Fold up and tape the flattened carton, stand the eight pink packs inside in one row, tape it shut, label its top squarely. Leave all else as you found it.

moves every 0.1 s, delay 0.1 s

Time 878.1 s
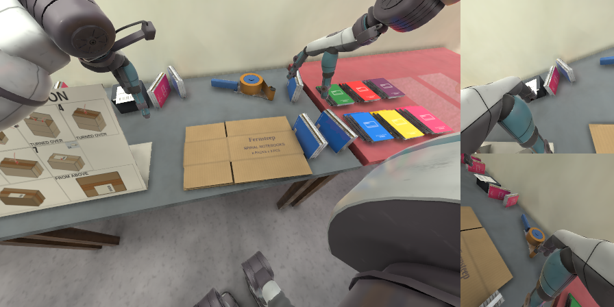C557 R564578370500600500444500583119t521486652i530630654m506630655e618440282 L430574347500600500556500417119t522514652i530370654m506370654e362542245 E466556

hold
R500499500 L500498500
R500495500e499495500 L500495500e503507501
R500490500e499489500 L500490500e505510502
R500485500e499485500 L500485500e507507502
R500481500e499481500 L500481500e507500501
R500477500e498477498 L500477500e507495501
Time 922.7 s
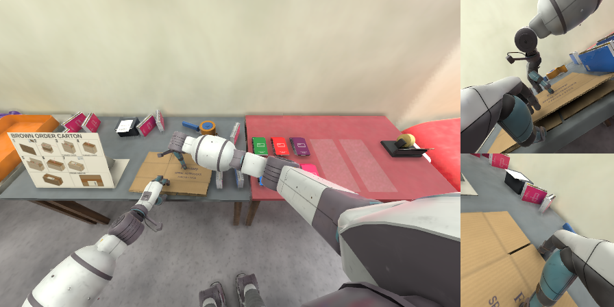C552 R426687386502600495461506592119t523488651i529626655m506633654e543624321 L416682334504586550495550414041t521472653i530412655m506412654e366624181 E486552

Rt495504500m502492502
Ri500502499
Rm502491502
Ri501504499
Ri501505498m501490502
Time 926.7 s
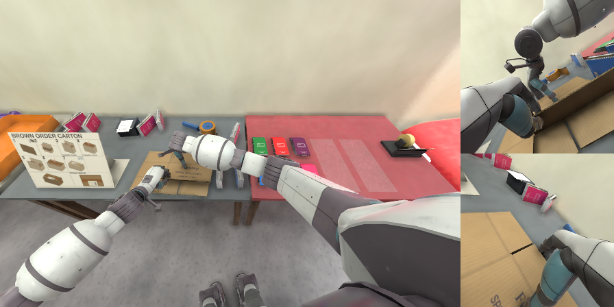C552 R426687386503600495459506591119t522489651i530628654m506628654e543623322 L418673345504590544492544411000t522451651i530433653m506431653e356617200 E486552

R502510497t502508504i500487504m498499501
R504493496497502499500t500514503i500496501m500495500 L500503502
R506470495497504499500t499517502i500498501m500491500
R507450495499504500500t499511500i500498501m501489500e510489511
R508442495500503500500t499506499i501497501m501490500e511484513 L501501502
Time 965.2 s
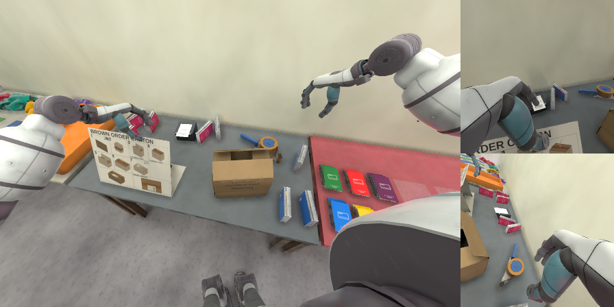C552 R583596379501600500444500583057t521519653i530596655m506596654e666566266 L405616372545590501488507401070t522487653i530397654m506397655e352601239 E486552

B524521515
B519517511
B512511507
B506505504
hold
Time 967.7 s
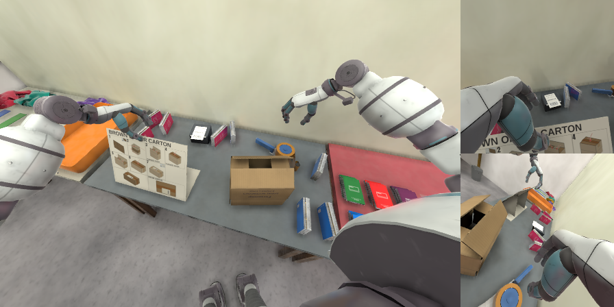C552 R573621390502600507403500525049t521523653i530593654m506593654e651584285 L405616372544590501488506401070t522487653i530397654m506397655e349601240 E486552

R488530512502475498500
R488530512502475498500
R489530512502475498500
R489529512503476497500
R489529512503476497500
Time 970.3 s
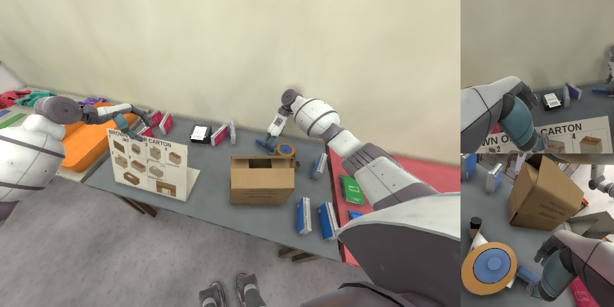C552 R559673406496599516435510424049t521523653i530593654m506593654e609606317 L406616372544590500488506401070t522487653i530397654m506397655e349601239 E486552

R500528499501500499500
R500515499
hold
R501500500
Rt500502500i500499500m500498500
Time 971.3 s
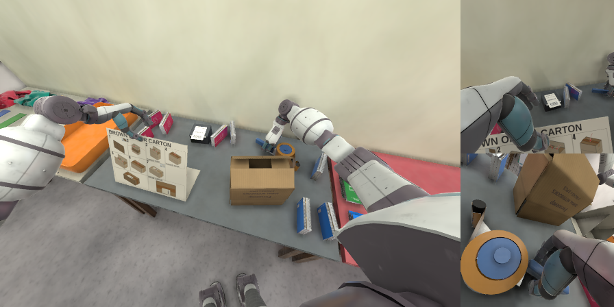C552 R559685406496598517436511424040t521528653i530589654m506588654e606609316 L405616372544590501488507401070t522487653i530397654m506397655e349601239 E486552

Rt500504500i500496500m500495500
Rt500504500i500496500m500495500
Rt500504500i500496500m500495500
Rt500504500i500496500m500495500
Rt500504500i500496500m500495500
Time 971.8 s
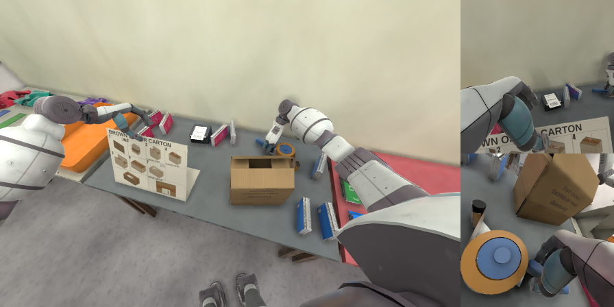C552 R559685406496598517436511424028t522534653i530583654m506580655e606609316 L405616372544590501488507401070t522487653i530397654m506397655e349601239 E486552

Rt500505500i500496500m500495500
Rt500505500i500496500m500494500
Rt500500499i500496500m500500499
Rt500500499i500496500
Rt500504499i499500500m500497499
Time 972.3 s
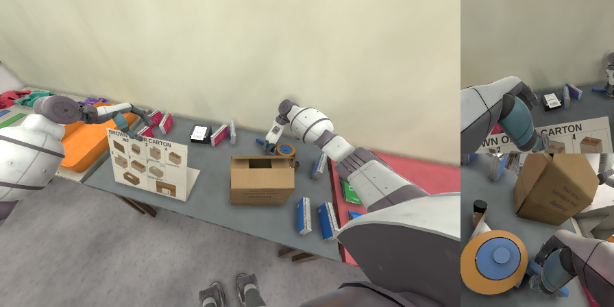C552 R559685406496598517436511424020t522536654i530577655m506576655e606609316 L405616372544590501488507401070t522487653i530397654m506397655e349601240 E486552

Rt501515497i500495498m500493499
Rt502526493i500488496m500490497
Rt503532489i500482493m501488495
R500499500
R500496500501500501500
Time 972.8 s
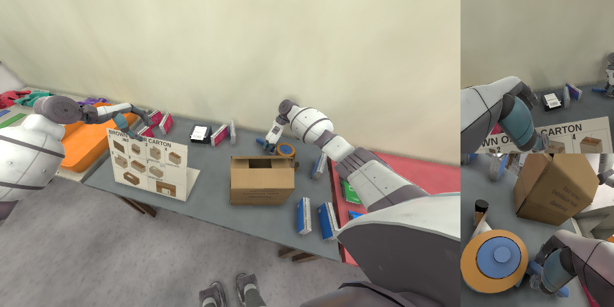C552 R559685406496598517436511424016t522539653i530576654m506575655e606609316 L405616372544590501488507401070t522487653i530397654m506397655e349601239 E486552

R501485499505500506500i499483494e518497490
R502474498510500512500m500488495
R504467497512500515500
R504467496512500515500
R503467497513500515500
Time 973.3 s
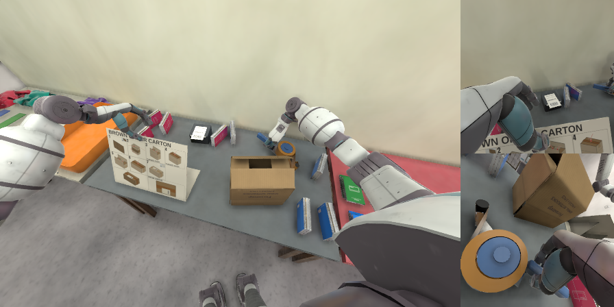C552 R559676405483594528434510425016t522539653i530576654m505575655e615609309 L405616372545590501488507401070t522487653i530397654m506397655e349601239 E486552

R502469498513500515500
R502472498512500515500
R503473498512500515500
R503474498513500515500
R503472498513500515500
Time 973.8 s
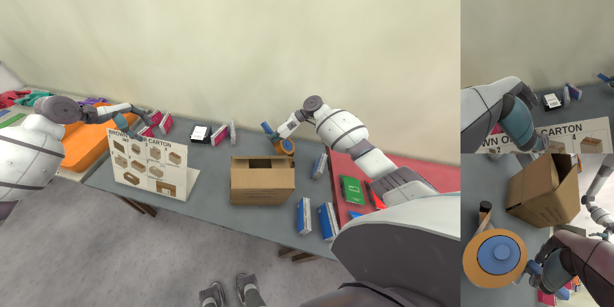C552 R559660405460578547431508428016t523539653i530576654m505574655e627610296 L405616372545590501488507401070t522487653i530397654m506397655e349601239 E486552

R501469498512499515500t500530489
R501465498512499514500e509503482
R501457499509500510500e511496489
R501452499505500505500e511490496
R500467499e507492501
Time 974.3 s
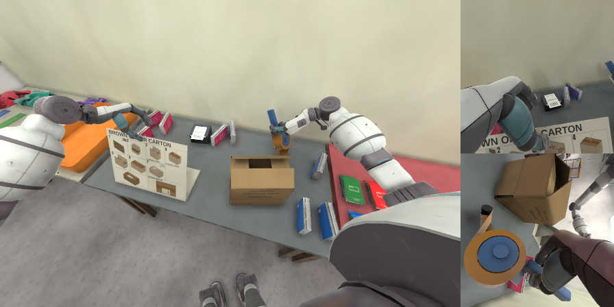C552 R560641405443554561430506429016t524539653i530576654m505573654e633612286 L405616372545590501488507401070t522487653i530397654m506397655e349601239 E486552

R500486499e502496501
Rt498529489i500482493e500500501
R500499501
R500497500 L500500500
R500480499500500500500 L500494499
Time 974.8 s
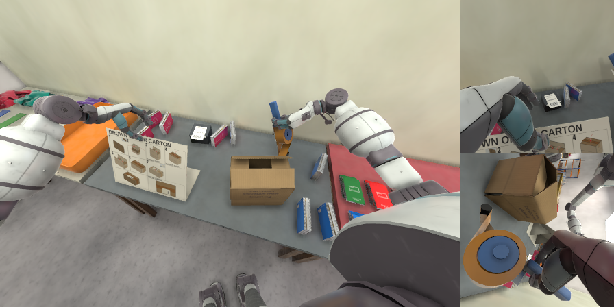C552 R560633405442553562430506429016t523539653i530576654m505574654e635610286 L405616372544590500488506401070t522487653i530397654m506397655e349601239 E486552

R500461499 L500489499
R500452499e509481508 L500488499
R500452499e509479509 L500489499
R500452499e508480509 L500488500
R500455499e506483509 L500489501
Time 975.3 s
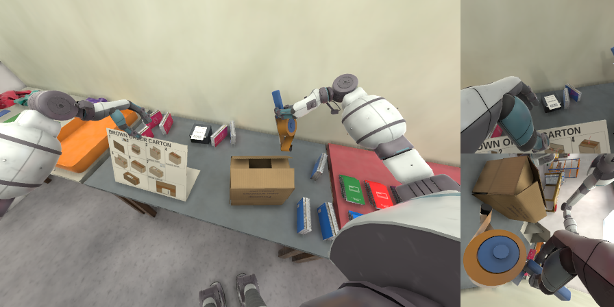C552 R560615405442552562430506429016t524539653i530576654m505574654e638603288 L405611372544590501488507401070t522487653i530397654m506397655e349600241 E486552

R500471499e503489507 L500493500
R500489500t497529489e501496503
Re500499501
hold
hold
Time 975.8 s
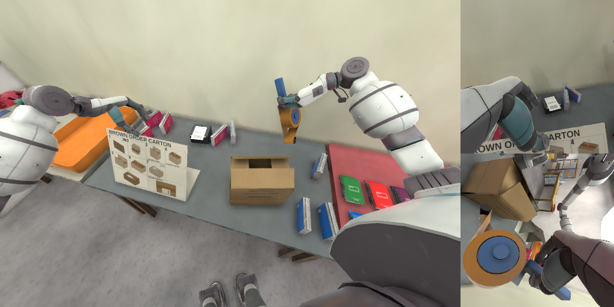C552 R560603405442552562430506429016t523539653i530576654m505574654e639599291 L405608372544590500488506401070t522487653i530397654m506397655e348599241 E486552

R500499499
R500499498
L499499499
hold
hold
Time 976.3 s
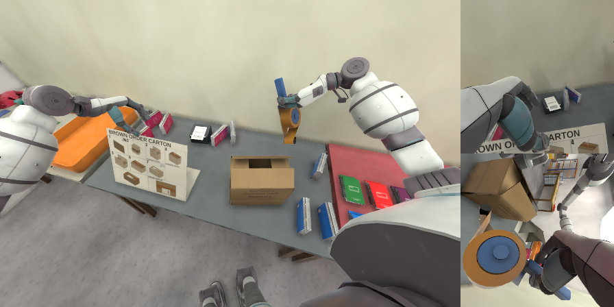C552 R560603405442552562430506429016t523539653i530576654m505574654e639599291 L405608372544590501488507401070t522487653i530397654m506397655e348598241 E486552

L500500500
Rt496529489m501489495
B500501497
B498505490
B496510479
B494516466
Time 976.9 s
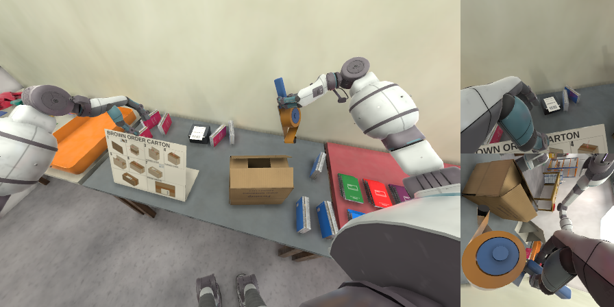C552 R559603405441552562430506429016t522539653i530576654m506574654e639599291 L405608372544590500488506401070t522487653i530397654m506397655e348598240 E486552

B492522455
B491527446
B490530438
B489533431
B488536425
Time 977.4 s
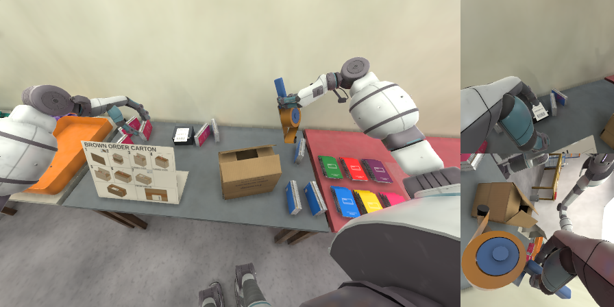C552 R560603405441552562430506429016t522539653i530576654m506574654e639599295 L405608372544590500488506401070t522487653i530397654m506397655e349598239 E486552

B488538421
B488539419
B488539420
B488538422
B488536425
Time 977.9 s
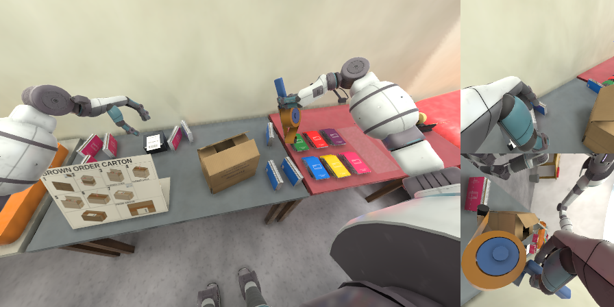C552 R560603405441552562430506429016t522539653i530576654m506574654e639599296 L405608372544590500488506401070t522487653i530397654m506397655e349598239 E486552

B489533430
B490530437
B491526445
B492522455
B494517465
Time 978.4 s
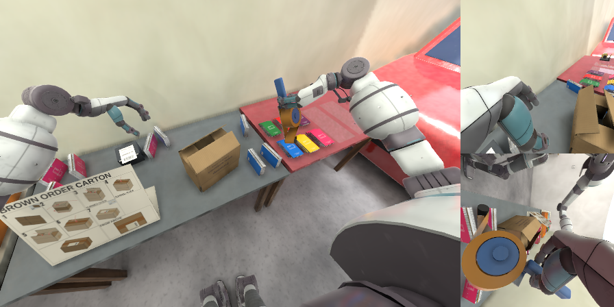C552 R560603405441552562430506429016t522539653i530576654m506574654e639599294 L405608372544590500488506401070t522487653i530397654m506397655e349598240 E486552

Rt496528490m501488495 B496511477
B498505489
R501500501
hold
hold
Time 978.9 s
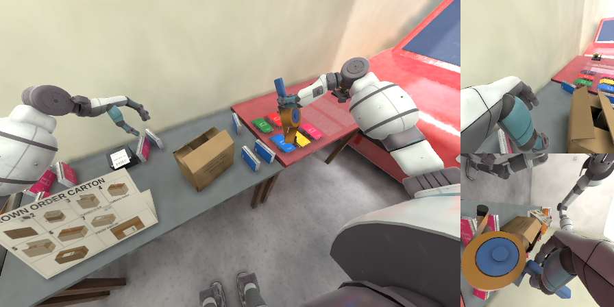C552 R560603405442552562430506429016t522539653i530576654m506574654e639599290 L405608372544590500488506401070t522487653i530397654m506397655e348598241 E486552

hold
hold
Le498496499
Le491486498
Le486476496
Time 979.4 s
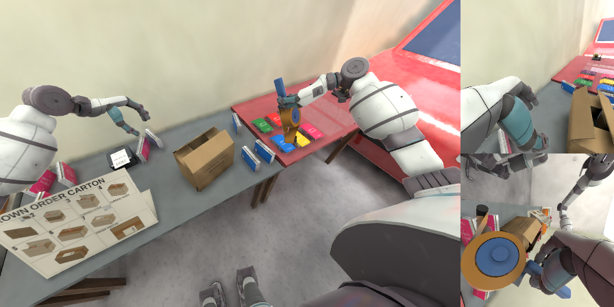C552 R560603405442552562430506429016t522539653i530576654m506574654e639599291 L405608372544590500488506401070t522487653i530397654m506397655e348598241 E486552

Le485472496
Le486471496
Le487472497
Le488474497
Le490474498
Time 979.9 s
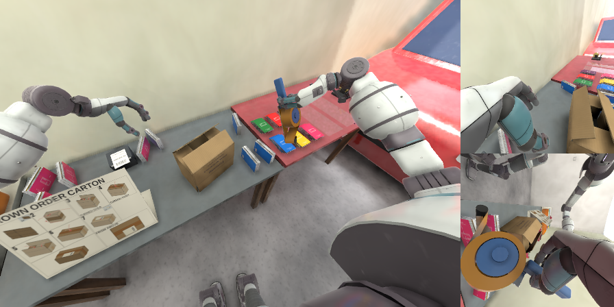C552 R560603405442552562430506429016t522539653i530576654m506574654e639599291 L405608372544590500488506401070t522487653i530397654m506397655e341584240 E486552

Le491475498
Le492475499
Le493477499
Le494477500
Le495477500
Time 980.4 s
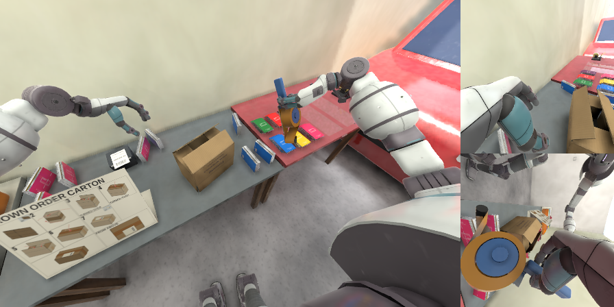C552 R560603405442552562430506429016t522539653i530576654m506574654e639599291 L405608372544590500488506401070t522487653i530397654m506397655e336571239 E486552

Le495478501
L499499500e496478501
Le496479501
Le497479501
Le498480502
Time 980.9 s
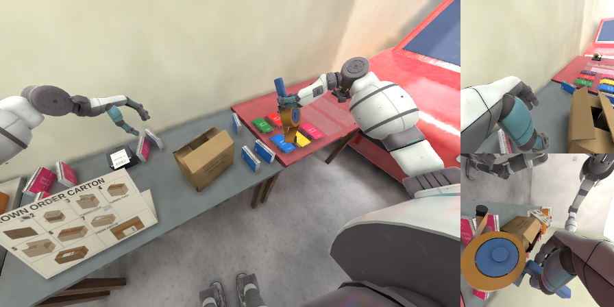C552 R560603405442552562430506429016t522539653i530576654m506574654e639599290 L405608372544590501488507401070t522487653i530397654m506397655e334560239 E486552

Le498480502
Le498479502
Le499480502
Le500480502
Le500480503
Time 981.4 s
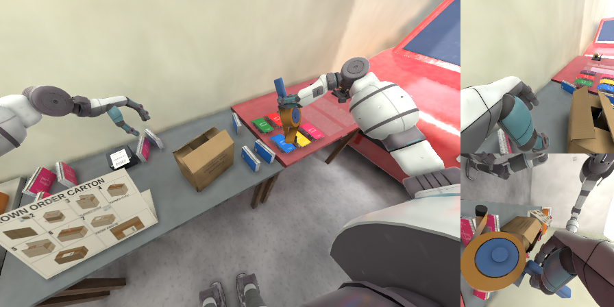C552 R560603405441552562430506429016t522539653i530576654m506574654e639599291 L405608372544590501488507401070t522487653i530397654m506397655e333547241 E486552

Le500481504
Le500480503
Le501480503
hold
hold
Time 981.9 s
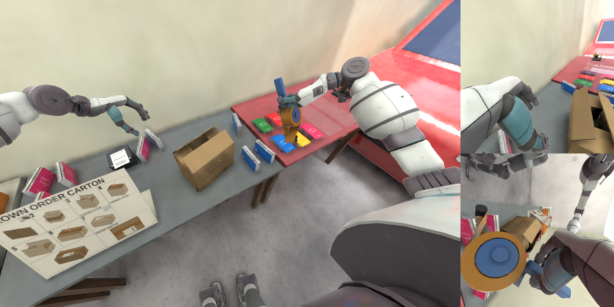C552 R560603405442552562430506429016t522539653i530576654m506574654e639599291 L405608372544590500488507401070t522487653i530397654m506397655e333539242 E486552

hold
Rm501487494
hold
R499499500 L501500499500499500500
R487496500503501502500 L512503495500496500500
R471493499508501506500 L526507490500492500500
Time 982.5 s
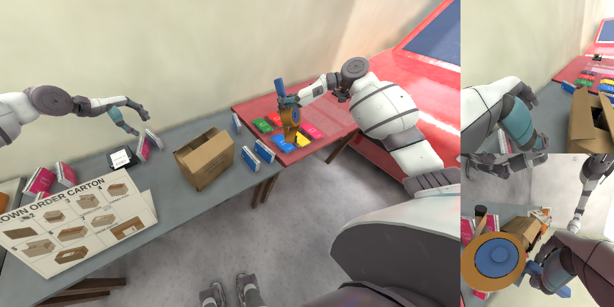C552 R559603405441552562430506429016t522539653i530575654m506574654e639599291 L406608372544590501489506401070t522487653i530397654m506397655e333538242 E486552

R460491499511502508500 L535509487500489500500
R458489500511502508500 L538508486501489501500
R458489500511502508500e482524497 L538508486501489501500
R455489500512502509500e478526497 L540510485500487500500
R452489500513502510500e473530498 L542511484500486500500
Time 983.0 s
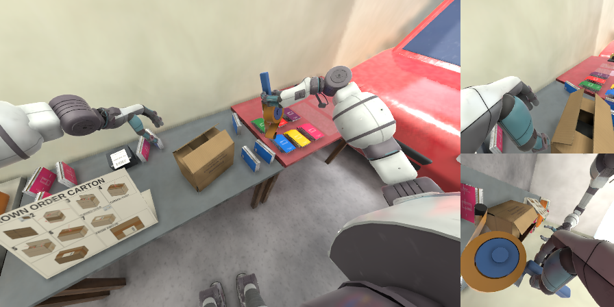C552 R538597406438530572426508433016t522539653i530575654m506574654e631610290 L424613365542590510508507401070t522487653i530397654m506397655e334537244 E486552

R450489500513502510500e468532499 L544511484501486501500
R449490500513503510500e465532499 L544511484501486501500
R449489501514503510500e461531500 L544509485501486500500
R453490501513502510500e461529500 L541509486500487500500
R470494500508501506500e474519500 L527507491500492501500
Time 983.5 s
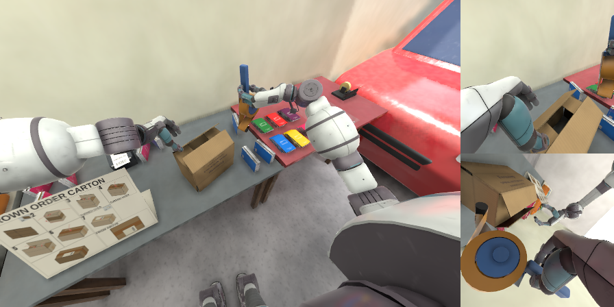C552 R512591407438501579422509439016t522539653i530575654m506574654e614626290 L447618358538590521533508406070t522487653i530397654m506397655e338548256 E486552

R489496500e490507499
R499497499501500500500e499500499 L501500499
Re501500499
R500501499
hold
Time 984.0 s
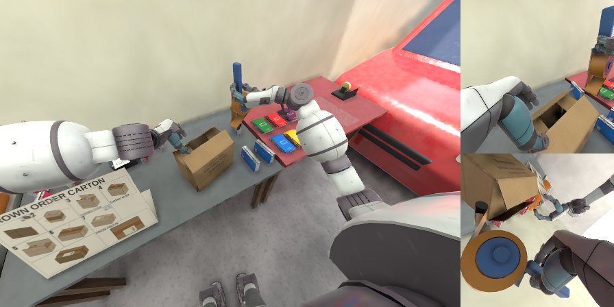C552 R507589407439494579421509439016t522539653i530575654m506575654e607631290 L451619356536590523537509408070t522487653i530397654m506397655e342552263 E486552

R500498501501500500500
Rt497528490i499484494
hold
hold
Rt497527490
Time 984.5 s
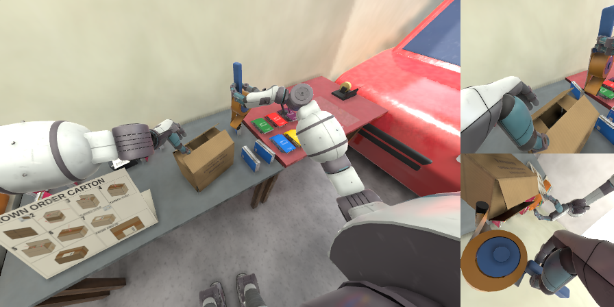C552 R507589407439494579421509439016t522539653i530575654m506574654e607631290 L451619356536590523537509408070t522487653i530397654m506397655e342552262 E486552

hold
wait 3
R501499500
hold
hold
hold
